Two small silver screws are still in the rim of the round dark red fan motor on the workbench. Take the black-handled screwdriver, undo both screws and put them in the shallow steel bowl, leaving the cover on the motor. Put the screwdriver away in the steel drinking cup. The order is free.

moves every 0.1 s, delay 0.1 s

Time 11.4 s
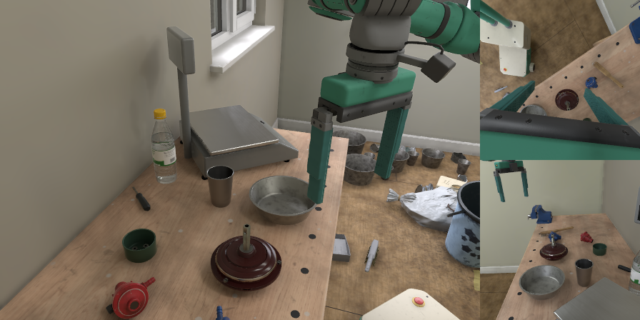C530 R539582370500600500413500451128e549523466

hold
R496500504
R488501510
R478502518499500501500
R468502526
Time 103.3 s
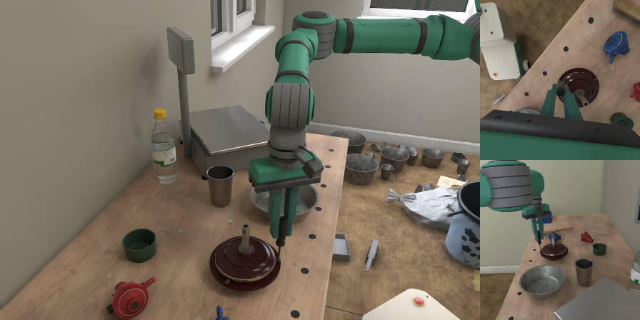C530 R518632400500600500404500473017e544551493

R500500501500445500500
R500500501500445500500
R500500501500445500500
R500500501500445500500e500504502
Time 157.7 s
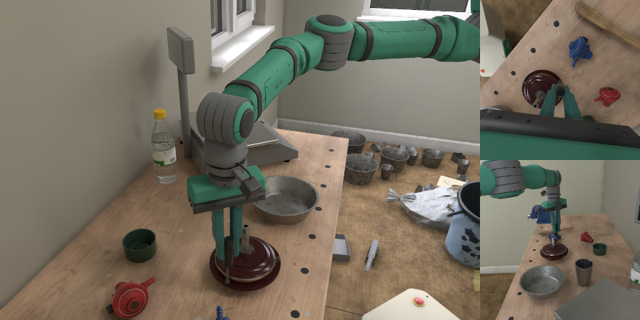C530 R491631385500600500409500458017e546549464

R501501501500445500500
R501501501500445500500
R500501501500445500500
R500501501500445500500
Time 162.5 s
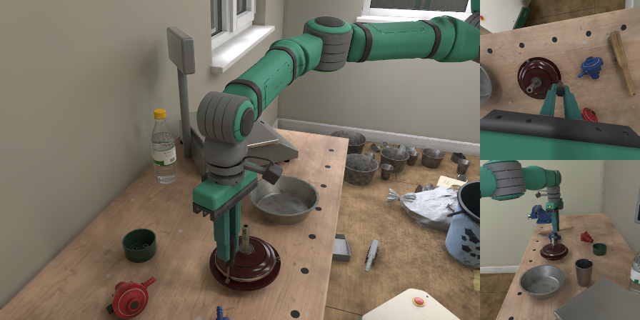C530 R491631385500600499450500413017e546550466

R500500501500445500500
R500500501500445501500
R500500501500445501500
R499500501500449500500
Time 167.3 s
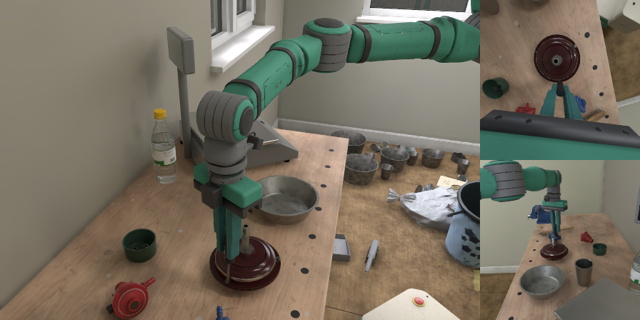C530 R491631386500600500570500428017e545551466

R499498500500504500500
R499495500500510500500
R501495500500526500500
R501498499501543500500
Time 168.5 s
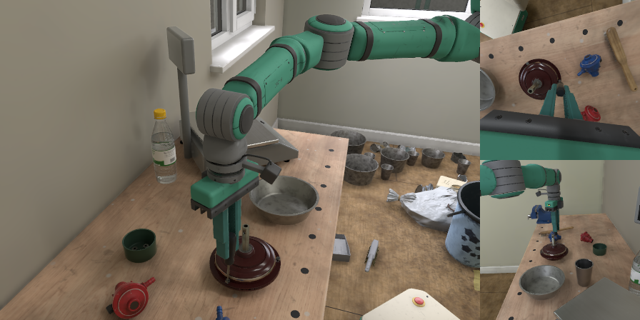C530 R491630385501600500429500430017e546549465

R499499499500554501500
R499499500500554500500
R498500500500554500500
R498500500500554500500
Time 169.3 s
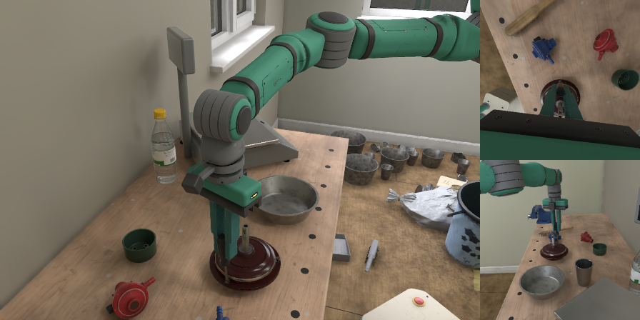C530 R490630385500600500429500571017e546547463

R500500501
R500500502
R501501503
R501501502500497500500
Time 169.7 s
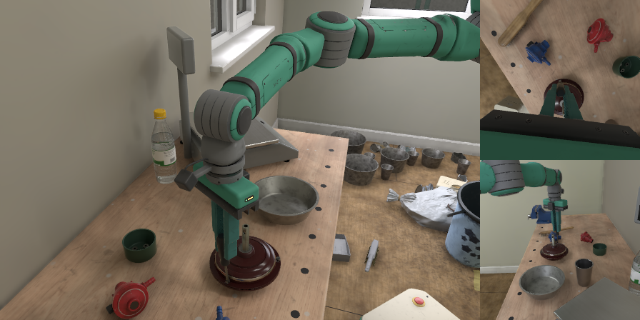C530 R490630385500600500437500578017e546547464

R500501500501478500500
R500501499501457500500
R501501499501447500500
R501500500500445500500
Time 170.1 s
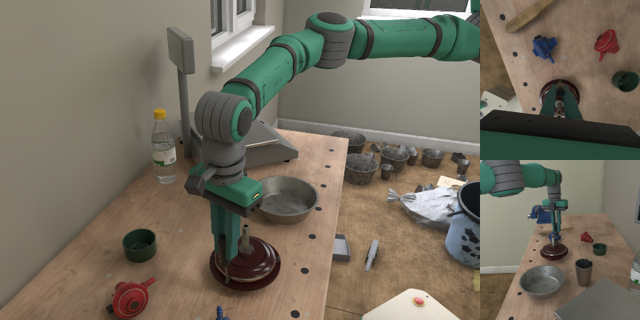C530 R491631385500600500416500554017e546548464

R501500500500445500500
R501500500500445500500
R501500501500445500500
R501500501500445500500
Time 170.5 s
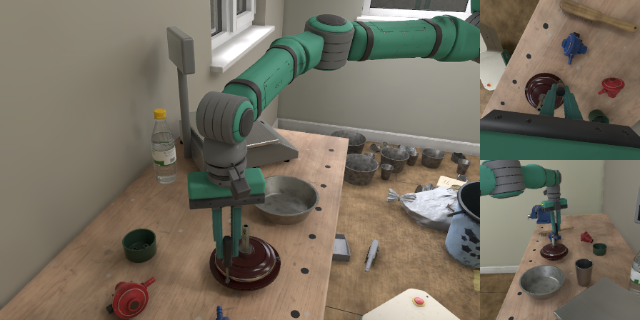C530 R491631385500600500403500476017e546549464

R500500501500445500500
R500500501500445500500
R500500501500445500500
R500500501500445500500
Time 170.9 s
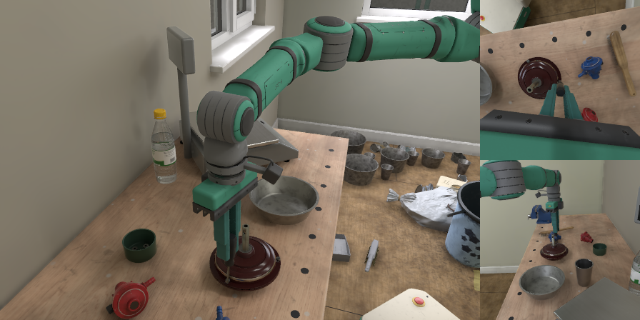C530 R491631385500600500450500413017e546550465

R500500501500445500500
R500500501500445501500
R500500501500445501500
R499500501500449500500
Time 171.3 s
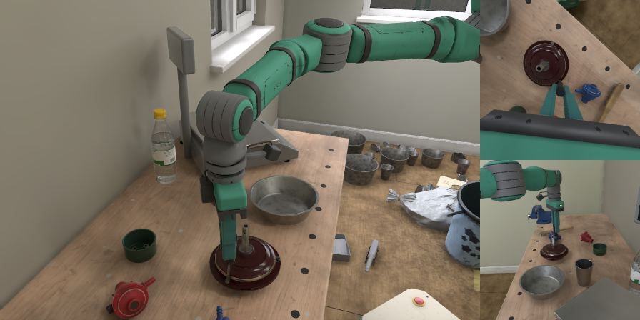C530 R491631386500600500529500404017e545551466

R499497501500471500500
R500495500500498500500
R501495499500526500500
R501498499501544500500
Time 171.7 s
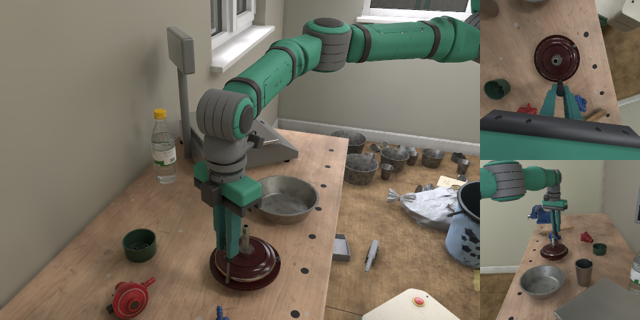C530 R491630386500600500566500425017e545550466

R501499499501552500500
R500500499500554500500
R500500500500554500500
R500500500500553500500
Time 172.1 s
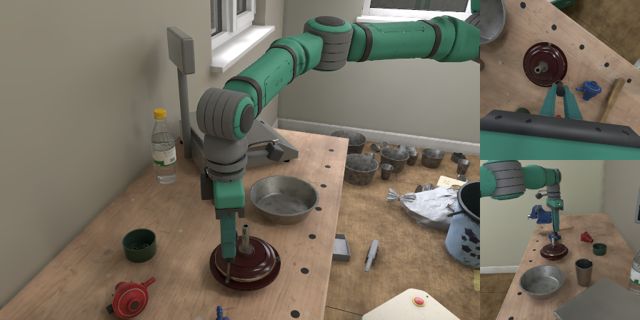C530 R491630386500600500500500400017e546550465

R500499499500553500500
R500499499500554500500
R500500499500554500500
R499500499500554501500
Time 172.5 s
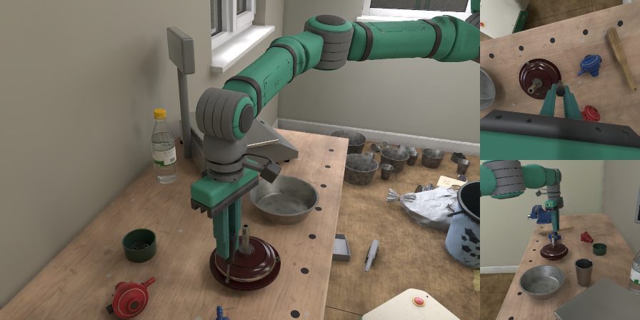C530 R491630385500600500429500429017e546549465

R499500499500554501500e501494497
R499499499500554500500
R498499500500554500500
R498500500500554500500
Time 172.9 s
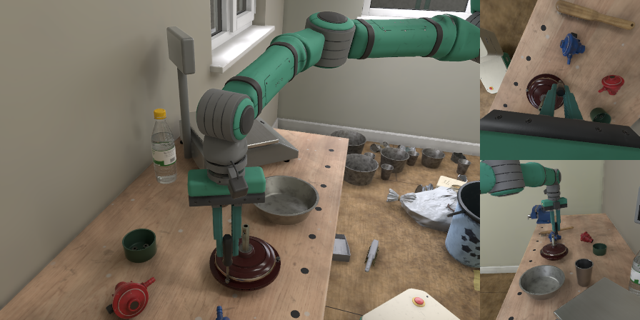C530 R491630385500600500400500501017e546547464

R499501500500553500500
R499501501500550500500
R499501501500532500500
R500501501500512500500
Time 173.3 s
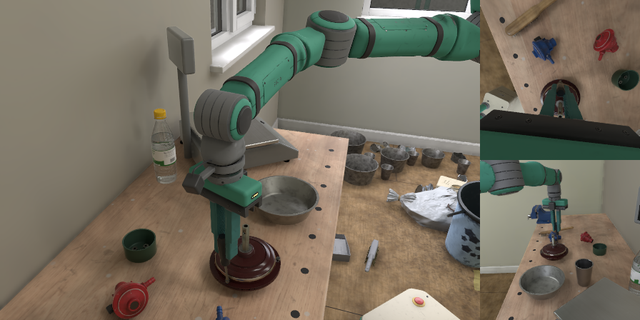C530 R490630385500600500429500571017e546546463

R501501501
R501500502
R501501503
R501501502500497500500
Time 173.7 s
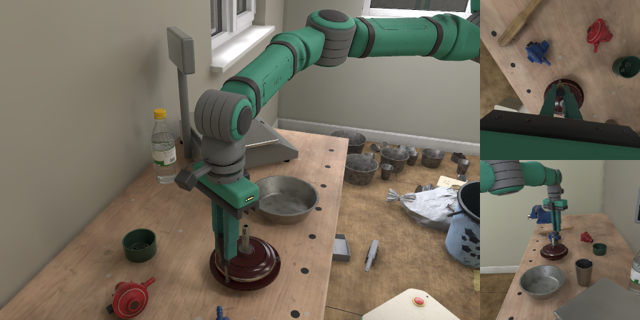C530 R490630385500600500437500578017e546546464

R500502500500479500500
R500502499501460500500
R501501498501450500500
R501501499500449500500
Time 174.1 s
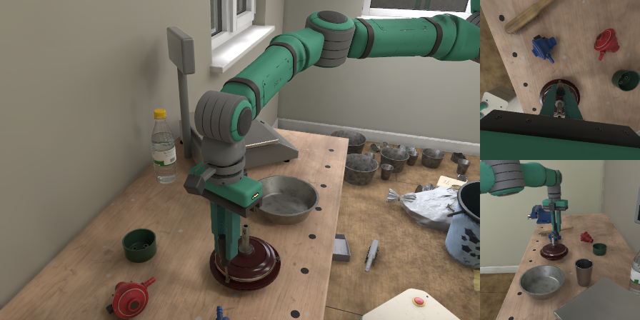C530 R491631385500600500417500556017e546547464

R501501500499449500500
R501501500499452499500
R500501500500469499500
R500501500500488500500
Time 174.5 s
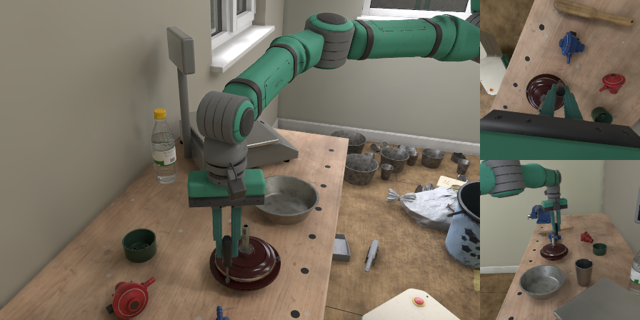C530 R491631385500600500401500485017e546548464

hold
hold
R500495500
R500489500
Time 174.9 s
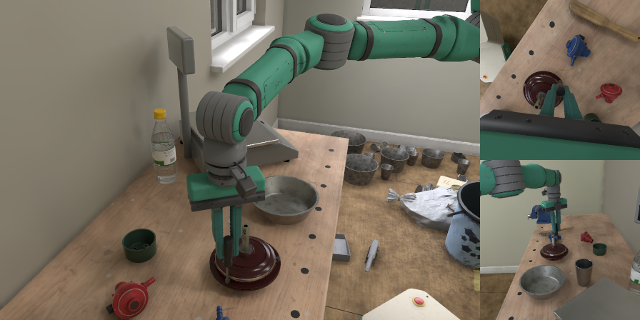C530 R491631385500600500403500475017e546548464

R500480501
R499474505500498500500
R495472520501490500500
R492474537503481501500
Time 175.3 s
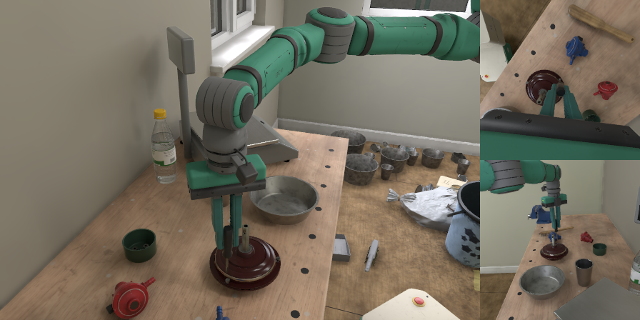C530 R491624386500600500403500474017e546544466

R492477549503476502500
R495482552503474502500
R497487554503474502500
R500490554503474502500
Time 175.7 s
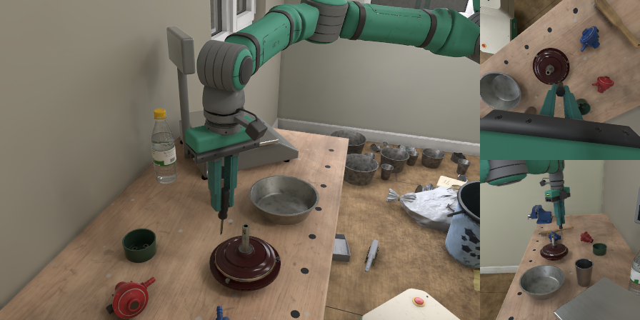C530 R488614405496600503417498444017e544537483

R502492555503474503500
R502493555503474503500
R501494556502474503500
R501495555502474502500
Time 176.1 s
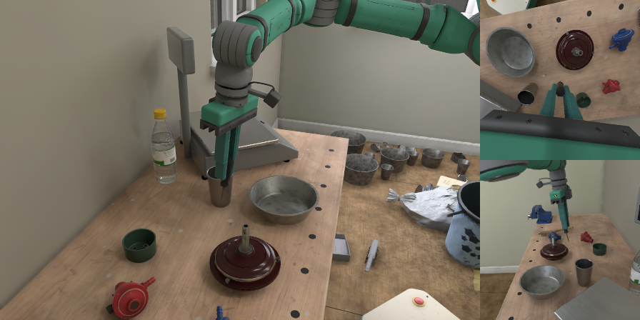C530 R489611428489599505445498417017e547532507

R500497555502474503500
R500499554502475503500
R499500552501476503500
R499501546500478503500
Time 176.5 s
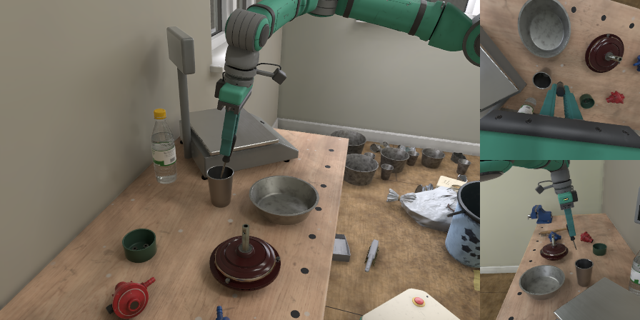C530 R489609451483599502480499402017e555530530

R499501535500483502500
R499501522501489501500
R500501510501495501500
R500500504
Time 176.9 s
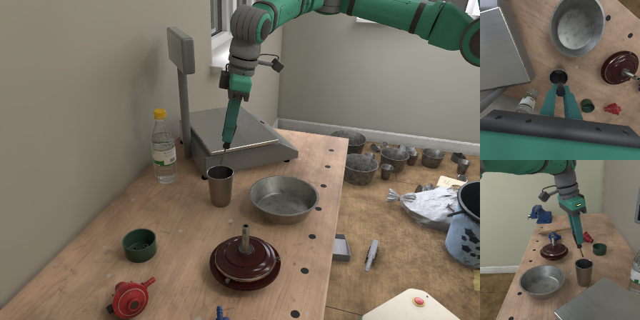C530 R489610466480598498506499400017e563532545

R500500501500500500500
hold
hold
R500499500
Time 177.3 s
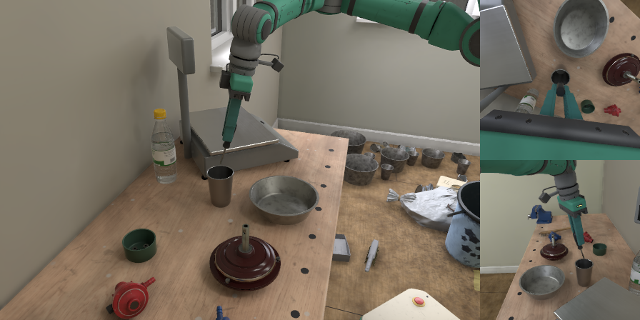C530 R489610468479598498507499400017e563532545

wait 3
R498508499
R496516499
R494526499
R494531499
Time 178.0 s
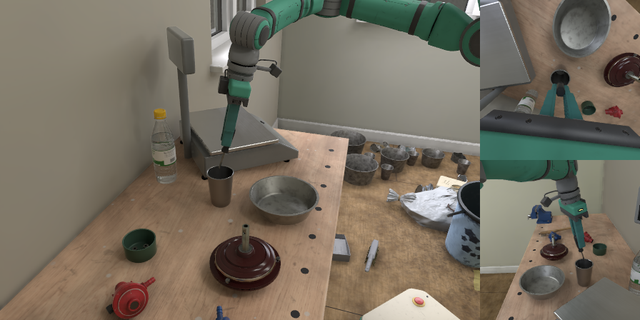C530 R488614467480598498507499400017e562534545

R495535499
R496534499
R496532499
R496529500
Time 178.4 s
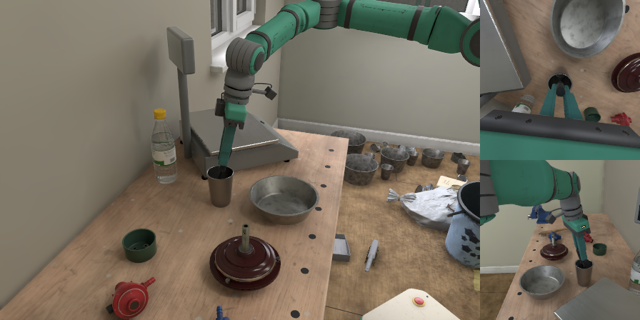C530 R486629467480598498507499400017e560542543

R496523500
R497516500
R498512499
R498509500
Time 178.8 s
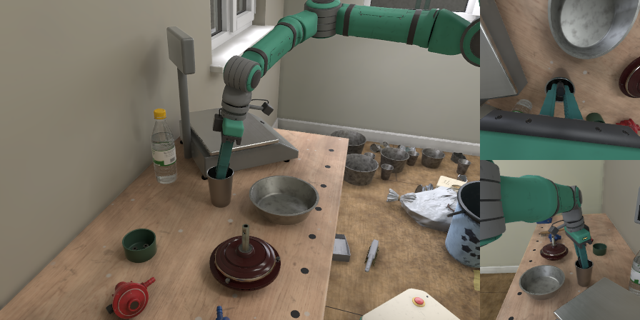C530 R485638467480598498507499400017e559548542

R499505500
hold
hold
hold
R500500500500499500510
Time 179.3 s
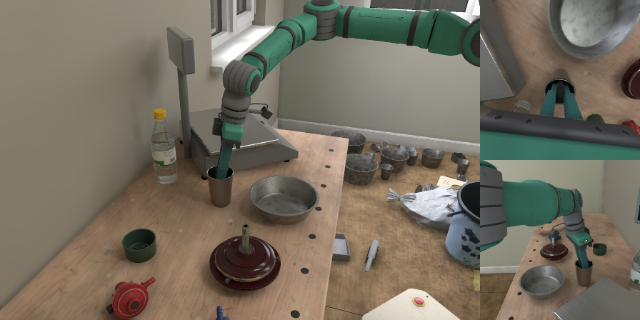C530 R484640467479598498507499400017e559549541

R500500500500499500505
R500500501500500500500
hold
R501495500
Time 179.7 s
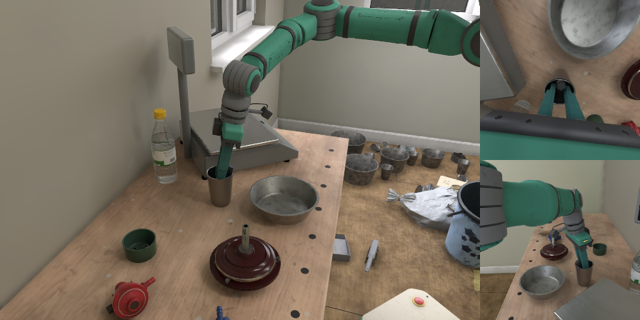C530 R484640467479598498508499400022e559549541

R502485500
R505472501
R507461501
R508459493499505499500
